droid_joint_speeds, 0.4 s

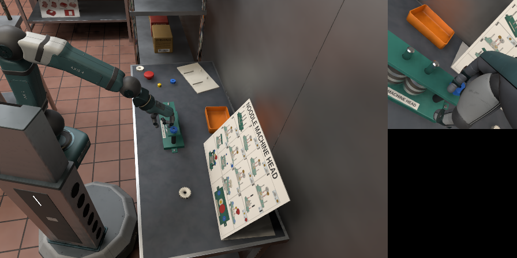R joints 78 -4 126 22 0, 164 -434 110, 0 0 -100, 20 -98 0, 21, tips 15 19 124, 16 68 125, 6 43 74. Torso joints 505. Base. Camera -544 -612 883, 68 5 -73, 15 -99 7

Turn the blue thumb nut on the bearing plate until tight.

[-0.05, 0.08, -0.08, 0.00, 0.00, 0.73, 0.000, 0.000, 0.000, -0.002, 0.010, 0.000, 0.000, 0.000, 0.000, 0.000, 0.000, 0.000, 0.000]
